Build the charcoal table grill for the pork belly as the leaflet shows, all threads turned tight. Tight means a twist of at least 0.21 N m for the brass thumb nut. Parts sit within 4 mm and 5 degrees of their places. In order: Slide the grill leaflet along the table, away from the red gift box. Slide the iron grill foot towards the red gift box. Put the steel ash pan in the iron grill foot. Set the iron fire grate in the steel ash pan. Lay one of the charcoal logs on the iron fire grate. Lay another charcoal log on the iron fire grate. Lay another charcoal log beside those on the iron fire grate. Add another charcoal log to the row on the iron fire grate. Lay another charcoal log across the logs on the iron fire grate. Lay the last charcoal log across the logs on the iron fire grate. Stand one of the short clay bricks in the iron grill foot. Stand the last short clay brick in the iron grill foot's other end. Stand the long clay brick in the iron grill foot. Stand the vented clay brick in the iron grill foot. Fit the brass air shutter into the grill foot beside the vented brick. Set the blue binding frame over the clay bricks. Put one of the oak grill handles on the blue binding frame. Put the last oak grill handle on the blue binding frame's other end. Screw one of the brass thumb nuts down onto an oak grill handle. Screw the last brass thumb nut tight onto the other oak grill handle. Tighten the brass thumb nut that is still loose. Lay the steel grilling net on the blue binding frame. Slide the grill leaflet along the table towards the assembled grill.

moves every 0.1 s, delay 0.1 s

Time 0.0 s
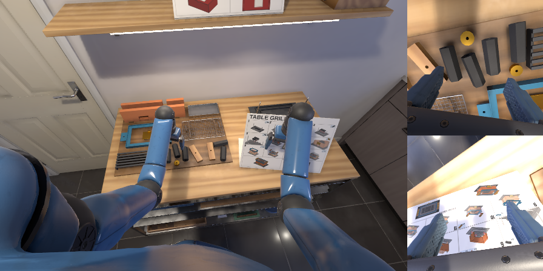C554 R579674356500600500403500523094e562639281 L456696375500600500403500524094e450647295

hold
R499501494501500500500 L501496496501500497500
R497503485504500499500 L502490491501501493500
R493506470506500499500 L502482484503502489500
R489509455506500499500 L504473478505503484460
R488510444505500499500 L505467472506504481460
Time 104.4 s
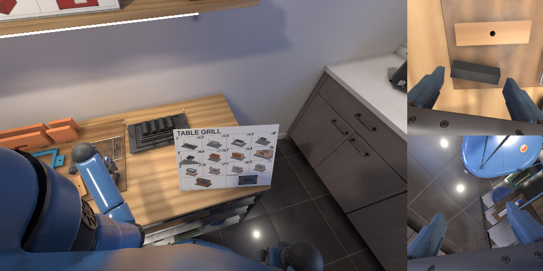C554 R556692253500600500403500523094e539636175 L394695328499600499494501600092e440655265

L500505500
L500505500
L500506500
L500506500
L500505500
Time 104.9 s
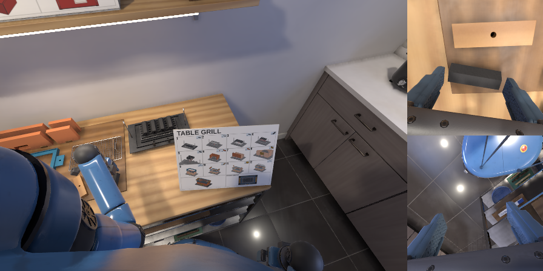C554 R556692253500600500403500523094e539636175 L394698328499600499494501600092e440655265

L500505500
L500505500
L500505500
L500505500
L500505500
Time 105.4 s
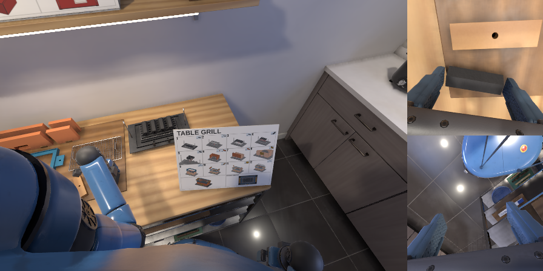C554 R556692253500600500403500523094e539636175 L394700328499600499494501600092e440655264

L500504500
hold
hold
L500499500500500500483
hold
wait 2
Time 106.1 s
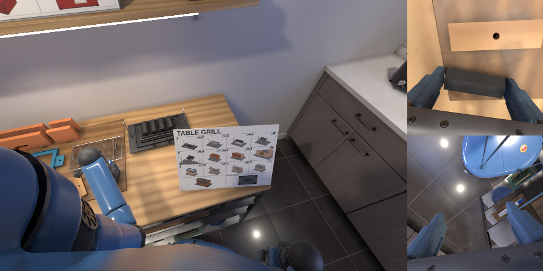C554 R556692253500600500403500523094e539636175 L394702328499600499494501600092e440655264

hold
hold
hold
L500491499500500500494
L500480500
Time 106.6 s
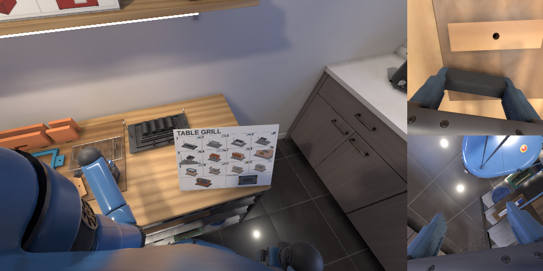C554 R556692253500600500403500523094e539636175 L394701328499600499494501600080e440655264

L500475501
L501475502500499500500
L503479508501494500500
L505484518502488501500
L511486532502481501500
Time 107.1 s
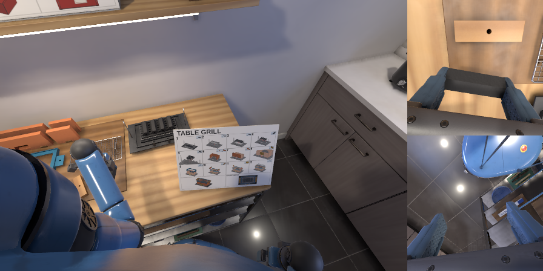C554 R556692253500600500403500523094e539636175 L395689332498600501485499599080e438655268

L517486545503474500500
L522486552503469499500
L525488554502466499500
L528489554500465498500
L530489553499464498500
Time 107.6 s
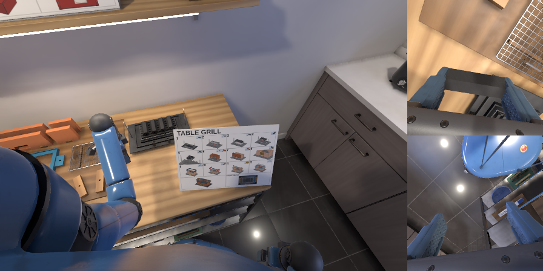C554 R556692253500600500403500523094e539636175 L407682359498600502433497574080e435649287

L530489551499463498500
L529489549499464498500
L528490551499465499500
L527491554500465500500
L526493553501466500500
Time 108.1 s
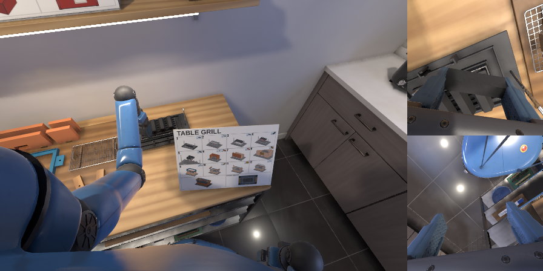C554 R556692253500600500403500523094e539636175 L423677388499600499401500515080e437636312

L524495549501468500500
L519498539501474500500
L513502527501481500500
L507507515501488500500
L502511507501494500500
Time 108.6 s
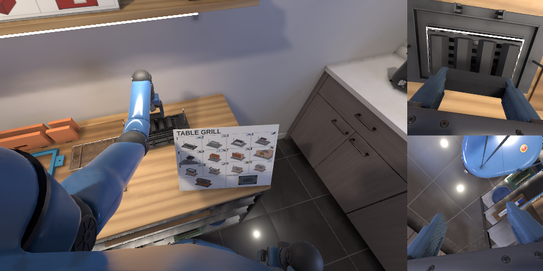C554 R556692253500600500403500523094e539636175 L433677406499600499404499472080e440621327

L500508502
hold
hold
L500504500500500499500
L499508500
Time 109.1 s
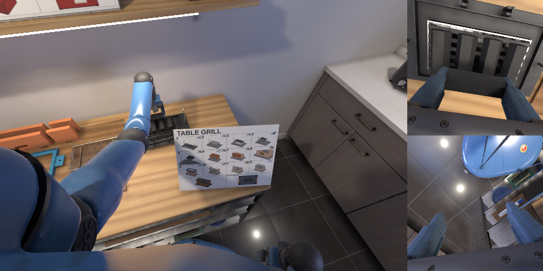C554 R556692253500600500403500523094e539636175 L433680407500600500404500471080e440620328

L499510500
L500509500500499500500
L500507500
L500504500
L500502500
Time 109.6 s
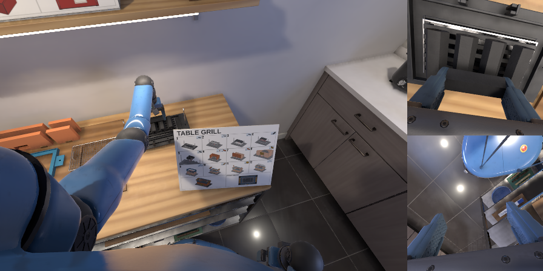C554 R556692253500600500403500523094e539636175 L433684407501600500405500470080e440619328

hold
hold
hold
L500500501
hold
hold
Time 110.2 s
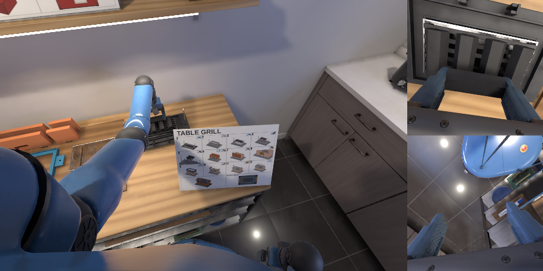C554 R556692253500600500403500523094e539636175 L433684408500600500405500470080e440619328

hold
L500500499500500500512
hold
hold
hold
hold
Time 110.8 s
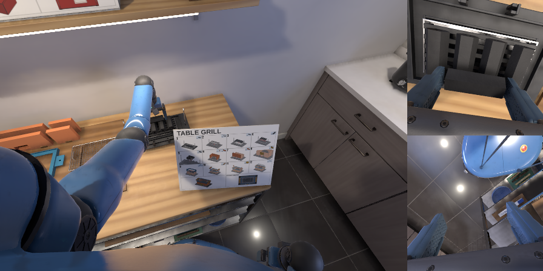C554 R556692253500600500403500523094e539636175 L433684407501600500405500470092e440619328

L500493500
L500483499
L498479497500499500500
L496481493500498500500
L488486483500494500500
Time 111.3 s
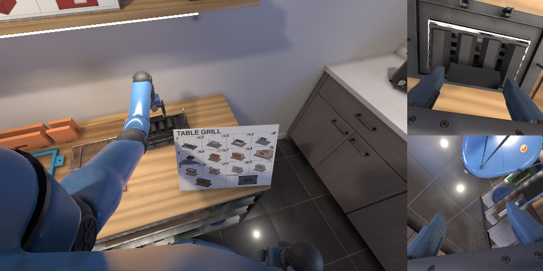C554 R556692253500600500403500523094e539636175 L432677406500600500405500468092e439621326

L478491470500490500500
L470497458500486500500
L465500451500484500500
L465502452500484500500
L469502458500486500500
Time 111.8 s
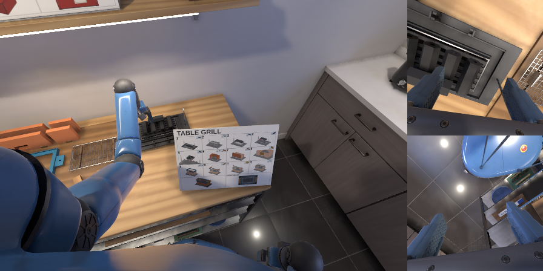C554 R556692253500600500403500523094e539636175 L416675384500600501416501446092e434638309

L467503461501486501500
L462504460503484501500
L458504458504483501500
L455504456503483502500
L453504455502483502500
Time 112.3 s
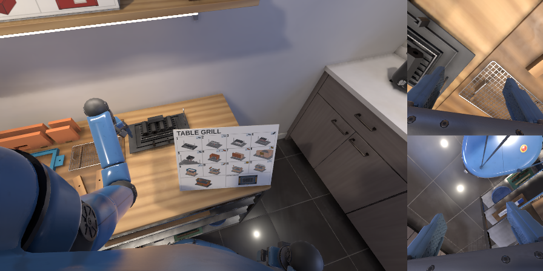C554 R556692253500600500403500523094e539636175 L395676362498600507436504423092e429647291

L453504455501483501500
L453504457499483500500
L451504458498483500500
L450505458498484499500
L450505459498484498500
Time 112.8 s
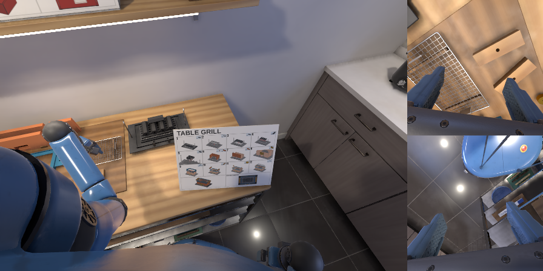C554 R556692253500600500403500523094e539636175 L368679337496600505464504407092e422649281

L452504463497484498500
L455503467496484497500
L457503473497485498500
L457503478498487499500
L452503478499486500500
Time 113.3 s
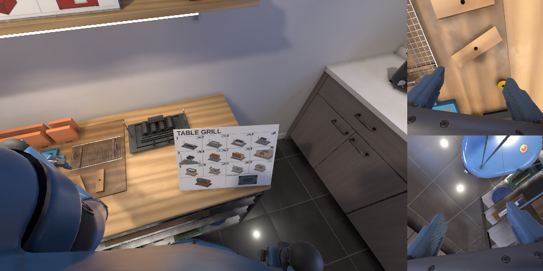C554 R556692253500600500403500523094e539636175 L343681320500600500492500400092e408644279

L445504476500484501500
L442505475500483501500
L443506475500484500500
L451508478500486501500
L461509483500488501500
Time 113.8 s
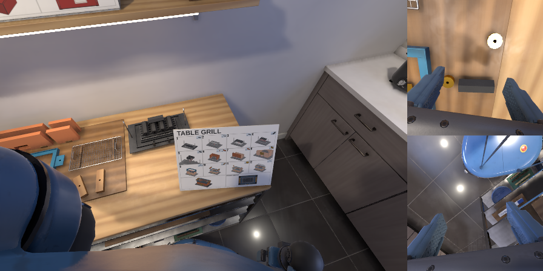C554 R556692253500600500403500523094e539636175 L314685307501600500522500402092e388631278

L475511490500492501500
L488512496500496501500
L496509499500498501500
hold
hold
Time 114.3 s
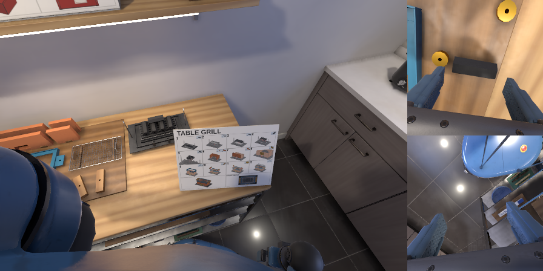C554 R556692253500600500403500523094e539636175 L306689304500600500530500405092e382625278

hold
L500502501
L500504501
L500505501
L500506501
L500506500
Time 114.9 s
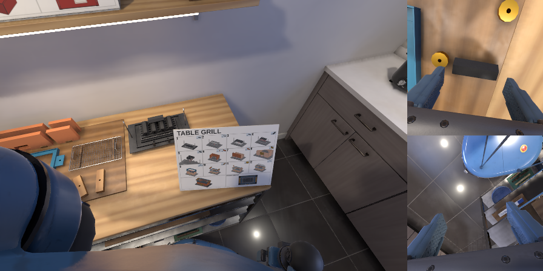C554 R556692253500600500403500523094e539636175 L306691304500600500530500405092e381625278

L500505500
L500505500
L501505500
L500505500
L500505500
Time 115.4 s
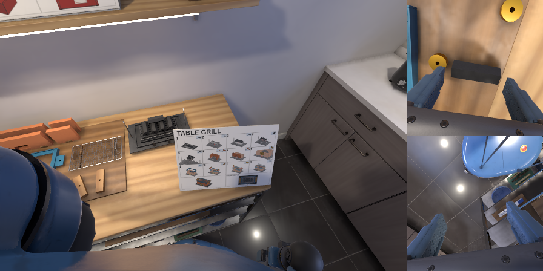C554 R556692253500600500403500523094e539636175 L306694304500600500530500405092e381624278

L500505500
L500505500
L500505500
L500505500
L500505500
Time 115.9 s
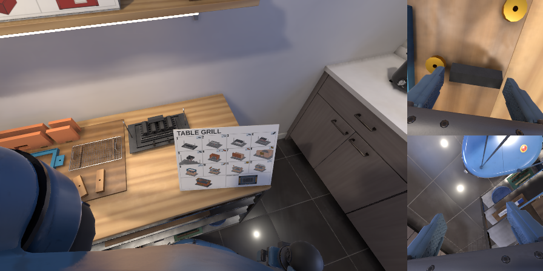C554 R556692253500600500403500523094e539636175 L306697304500600500530500405092e380623279

L500504500
hold
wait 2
L500500500500500500483
hold
hold
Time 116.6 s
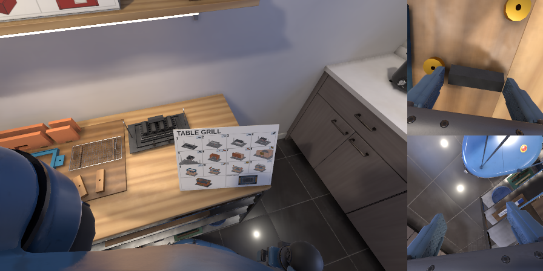C554 R556692253500600500403500523094e539636175 L306699304500600500530500405091e380623279

hold
hold
hold
L501494499500500500494
L501484499
L500476500
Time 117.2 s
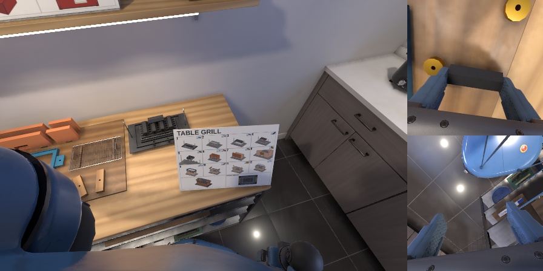C554 R556692253500600500403500523094e539636175 L306698304500600500530500405080e381623278

L501474501
L506477504500502500500
L514482510500506500500
L525487518500510500500
L538489527500513499500
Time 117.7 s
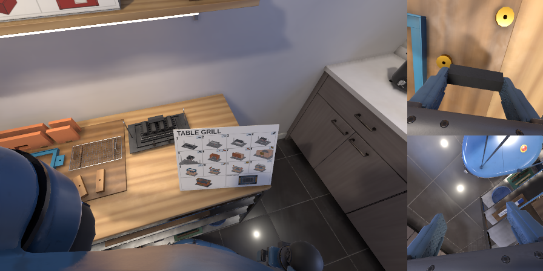C554 R556692253500600500403500523094e539636175 L311685307499600500524500403080e387630279

L546490533500516499500
L549491536500517500500
L551493536500517500500
L551495536500517499500
L550495536500518499500
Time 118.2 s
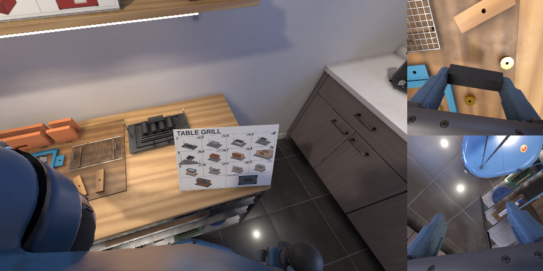C554 R556692253500600500403500523094e539636175 L336680326499600500493500400080e404640284

L550495536500518499500
L550495537500517500500
L549494538501517501500
L548494539501517501500
L547494540502517501500
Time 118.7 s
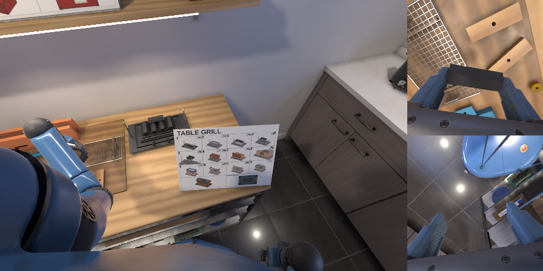C554 R556692253500600500403500523094e539636175 L364678346498600501461500408080e417644290

L548494539502517500500
L549495538501517500500
L549494538501517500500
L550494536500517500500
L551494534499518499500
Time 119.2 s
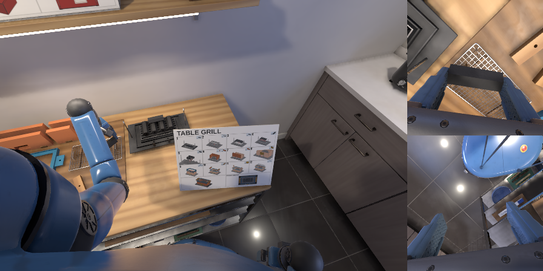C554 R556692253500600500403500523094e539636175 L391674368498600503433501425080e426642299

L552494533499518499500
L551495532499517499500
L549496530498516499500
L547496528498515499500
L545498529499515499500
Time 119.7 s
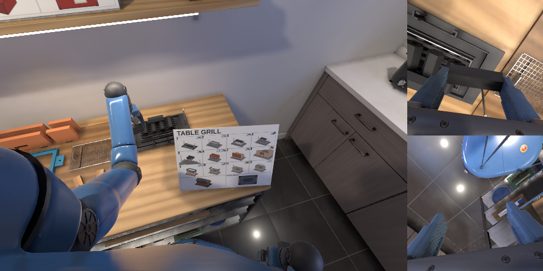C554 R556692253500600500403500523094e539636175 L419672385499600500413499451080e436636312

L539501527500514500500
L530503522501511500500
L520507514501507499500
L509510507501504499500
L503510502
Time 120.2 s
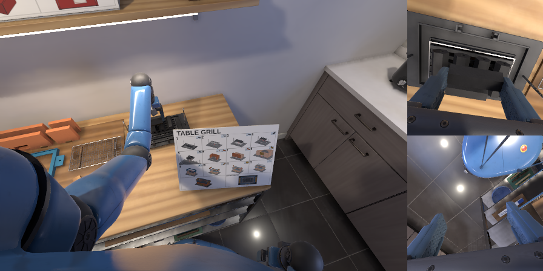C554 R556692253500600500403500523094e539636175 L435674397500600500405500470080e441630318

hold
hold
hold
hold
L500503500
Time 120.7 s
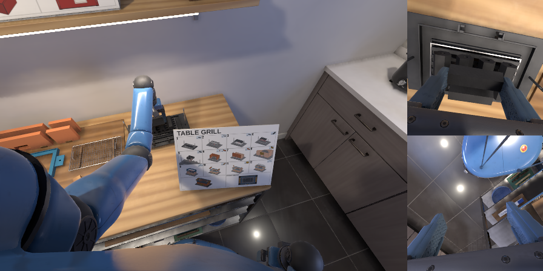C554 R556692253500600500403500523094e539636175 L436676397500600500404500470080e442631318

L500507501500500501500
L500509501
L500508500
L499506500
L499504500
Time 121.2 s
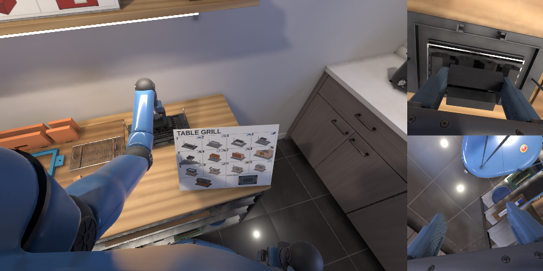C554 R556692253500600500403500523094e539636175 L436681397499600500404499470080e442631318

L500502500
hold
hold
L500501500500500500512
hold
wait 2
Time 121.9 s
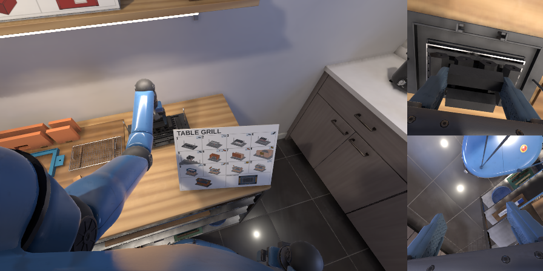C554 R556692253500600500403500523094e539636175 L436681398500600500405500470080e442631318

hold
hold
L500494500
L500484500
L498478500500498501500
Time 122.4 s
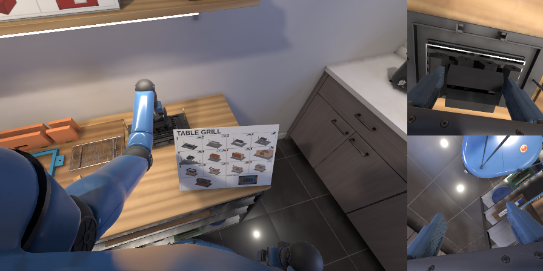C554 R556692253500600500403500523094e539636175 L436680397500600500405500470092e442631318

L495478500501496501500
L485478501502490502500
L471477503504483504500
L457475504505476507460
L446474503505472508460
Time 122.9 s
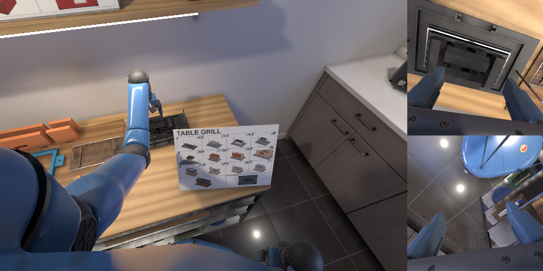C554 R556692253500600500403500523094e539636175 L426667398494600504412497452092e438629319

L444475503505471509460
L447479503504473509500
L456483502502477508500
L467487501501483506500
L480491501501490504460
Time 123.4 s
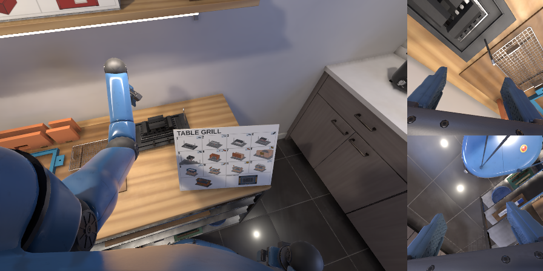C554 R556692253500600500403500523094e539636175 L399655400477597504447491416070e430623324

L491496500501496502500
L499499499500499501500
hold
L501500500
hold
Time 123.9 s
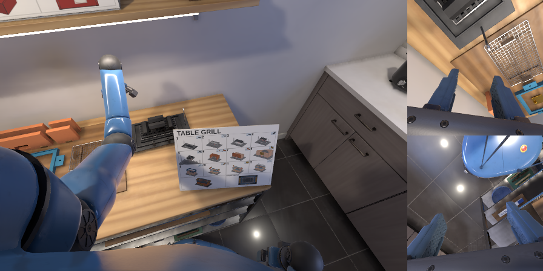C554 R556692253500600500403500523094e539636175 L395654400474596503453490412052e429622324

hold
hold
hold
B499502500
B496507500
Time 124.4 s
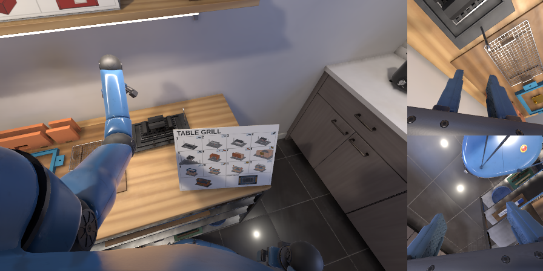C554 R556692253500600500403500523094e539636175 L395654400474596503453490413038e429622324

L499500500 B491515500
B486522501
B482528501
B480533501
B479536501
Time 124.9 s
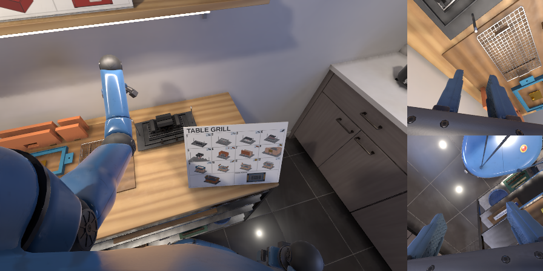C554 R556692253500600500403500523094e539636175 L395654400474596503453490413038e429622324

B478536501
B478535500
B480532500
B483528501
B486523501
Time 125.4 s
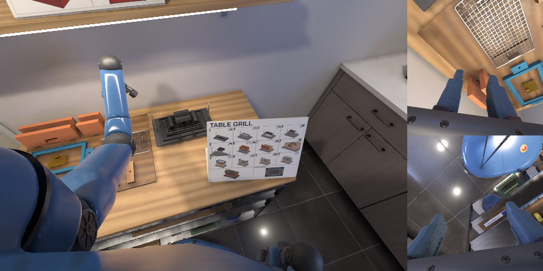C554 R557692253500600500403500523094e540636175 L396654400474596503453490413038e430622325

B490517500
B495509500
hold
hold
hold
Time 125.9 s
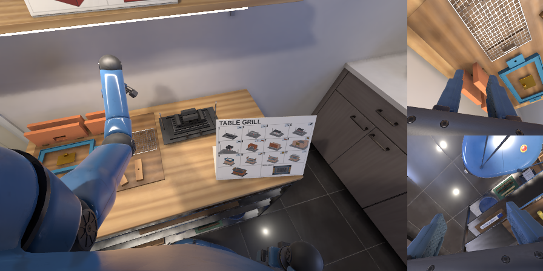C554 R556692253500600500403500523094e539636175 L395654400474596503453490413038e429622324

hold
hold
hold
hold
hold
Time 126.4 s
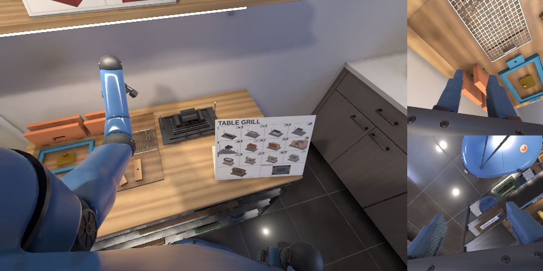C554 R557692253500600500403500523094e539636175 L396654400474596503453490413038e430622325

hold
hold
R500503500 L500503500
R499508500e500509500 L499508499e500509500
R499514500e500517500 L499515499e500517500
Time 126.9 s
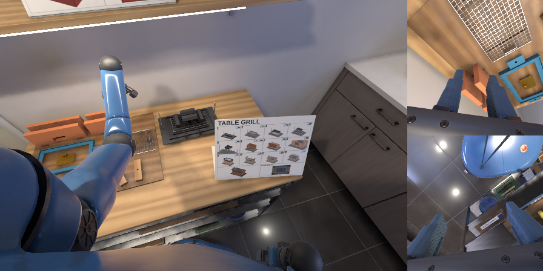C554 R556692253500600500403500523094e539636175 L395654400474596503453490413038e429622324

R500520500e500521500 L500521500e500521500
R501525500e500520500 L500524501e500521499
R501525500e500520500 L501524500e500521499
R500521500e500520500 L500521500e500520500
R500519499e500520500 L500519500e500520500
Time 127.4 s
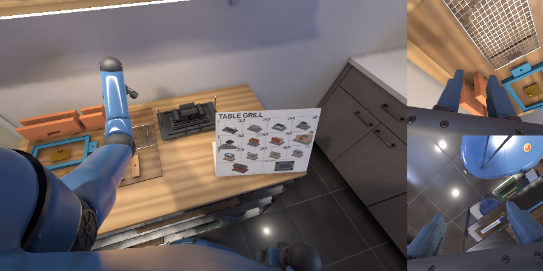C554 R556694253500600500403500523094e539636175 L395656400474596503453490413038e429622324

R500519499e500520500 L500519500e500520500
R500520500e500520500 L500520500e500520500
R500520500e500520500 L500520500e500520500
R500519500e500520500 L500519500e500520500
R500520500e500520500 L500520499e500520500
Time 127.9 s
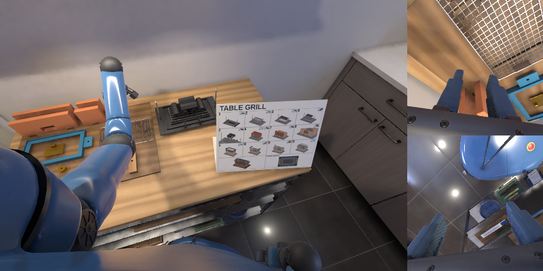C554 R556694253500600500403500523094e539636175 L395656400474596503453490413038e429622324

R500519500e500520500 L500518499e500520500
R500518500e500520500 L500518500e500520500
R500519500e500520500 L500519500e500520500
R500517500e500520500 L500518500e500519501
R500512500e500519500 L500512500e500517502
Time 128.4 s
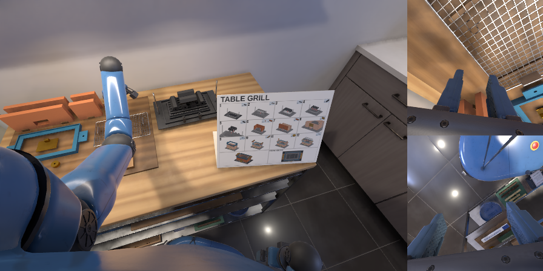C554 R556693253500600500403500523094e539636175 L395655400474596503453490413038e429622324

R500506500e500511500 L500505500
hold
hold
hold
R500500500
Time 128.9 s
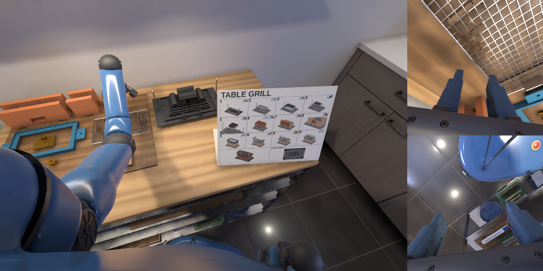C554 R556692253500600500403500523094e539636175 L395654400474596503453490413038e429622324

L500500500
L497492500501496501500
L493481501502491502500
L482473502504485504500
L469469502505480505500
L455470502505476506500
